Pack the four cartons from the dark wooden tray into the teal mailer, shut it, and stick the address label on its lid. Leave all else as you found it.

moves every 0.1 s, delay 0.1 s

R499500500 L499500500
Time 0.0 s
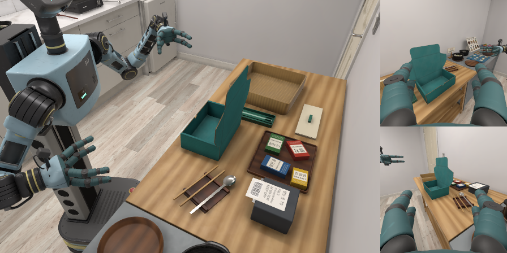C541 R439632371584507554554503416112t519434631i519566631m481566631r481434631e348668387 L485610511538507408407504463112t519566631i519434631m481434631r481566631e416665563

R499500495
R498500488
R497499479
R496499472
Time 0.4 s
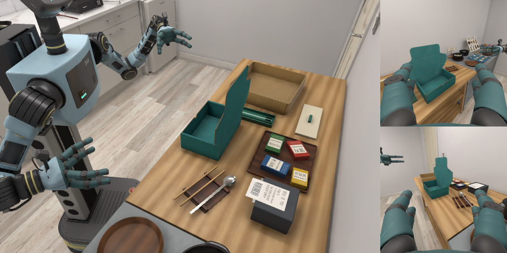C541 R439632369584507555554503416112t519434631i519566631m481566631r481434631e348668386 L485610511538507408407504463112t519566631i519434631m481434631r481566631e416665563

R496500471
R497500475
R498500484
R499499492
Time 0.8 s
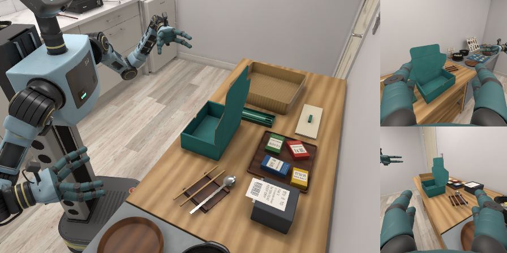C541 R438632360583507555555503416112t519434631i519566631m481566631r481434631e350667380 L485610510538507408407504463112t519566631i519434631m481434631r481566631e416665563

hold
hold
hold
R499498500 L499497500
R499492500e499492500 L499491500e500492500
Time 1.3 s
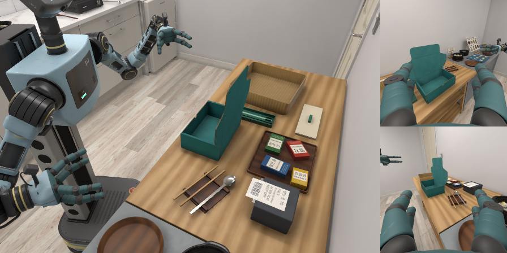C541 R438632358584507555554503416112t519434631i519566631m481566631r481434631e351667379 L485610510538507408407504463112t519566631i519434631m481434631r481566631e416665563

R499483500e499483500 L499483500e500483500
R499474501e499475500 L499474500e501475500
R499468501e500472497 L499468500e503470502
R499468500e500472498 L499468500e503471502
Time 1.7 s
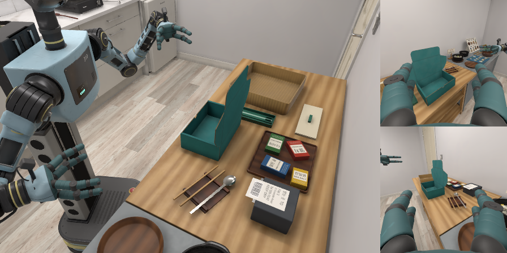C541 R438626358584507554554503416112t519434631i519566631m481566631r481434631e350663379 L485604510538507408407504463112t519566631i519434631m481434631r481566631e416661563

R500470500e500473498 L500470501e502471502
R500473500e500474500 L500473501e500473500
R499473500e500474500 L499473500e500473500
R499474500e500474501 L499474500e500474499
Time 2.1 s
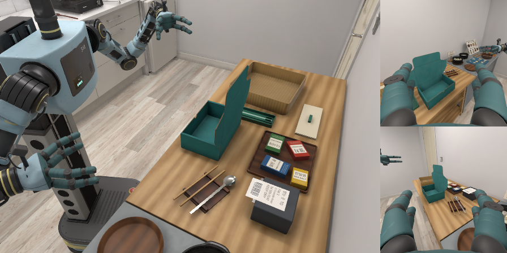C541 R438616358584507555554503416112t519434631i519566631m481566631r481434631e350653378 L485594511537507408407504463112t519566631i519434631m481434631r481566631e417651564

R499474500e500474501 L499474500e499474499
R499475500e500474502 L499475500e498475499
R499479500e500474504 L499479500e496477497
R499486500e499482504 L499486500e496484497
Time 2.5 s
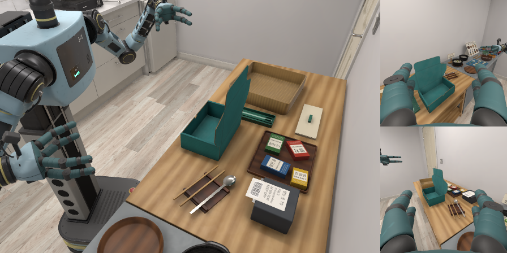C541 R438607358584507554554503416112t519434631i519566631m481566631r481434631e351644378 L485585510538507408407504463112t519566631i519434631m481434631r481566631e417642564

hold
hold
hold
hold
B505499505
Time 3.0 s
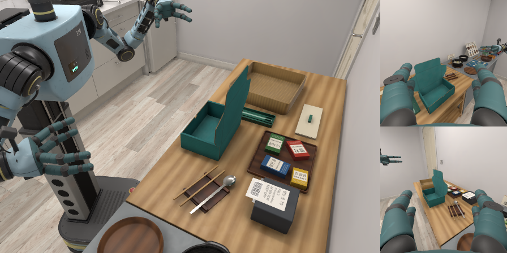C541 R438605358584507554554503416112t519434631i519566631m481566631r481434631e350640379 L485583510538507408407504463112t519566631i519434631m481434631r481566631e416638563

B516498518
B531496534
B545495548
B554494557
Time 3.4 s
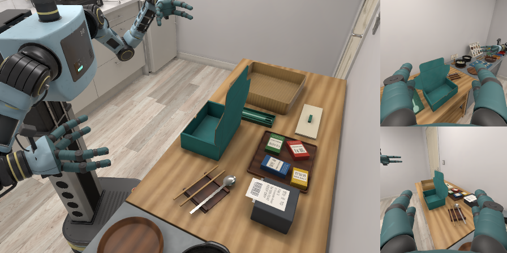C541 R451604361580507560560502420112t519434631i519566631m481566631r481434631e360640377 L488582516543507410410505457112t519566631i519434631m481434631r481566631e417638563

B558495562
B556495561
B550495554
B539496543
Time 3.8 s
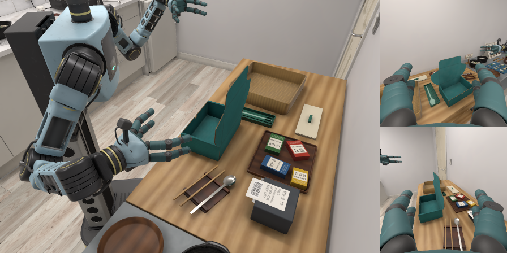C541 R493605371569507572572503431112t519434631i519566631m481566631r481434631e397640371 L503583530558507419419504442112t519566631i519434631m481434631r481566631e423638565

B525497528
hold
hold
hold
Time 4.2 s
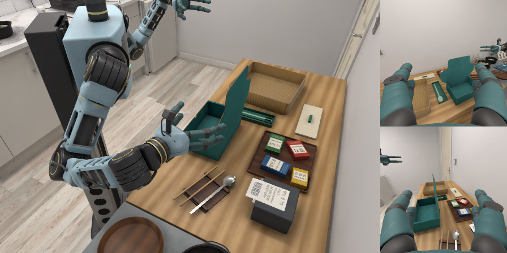C541 R507605378563507577577503436112t519434631i519566631m481566631r481434631e417640372 L507583537563507423423504437112t519566631i519434631m481434631r481566631e425639567

hold
hold
hold
hold
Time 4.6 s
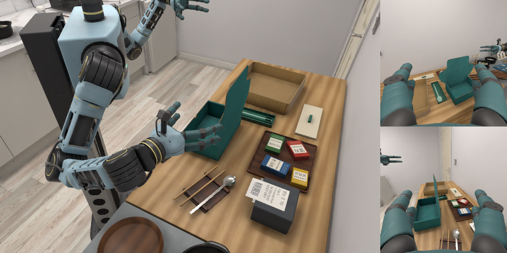C541 R506605378564507577577503436112t519434631i519566631m481566631r481434631e416640371 L506583537563507423423504437112t519566631i519434631m481434631r481566631e425638567

hold
R497498500t500501500i500499500m500499500r500501500
R498491499t500512500i500488500m500488500r500512500
R498481498
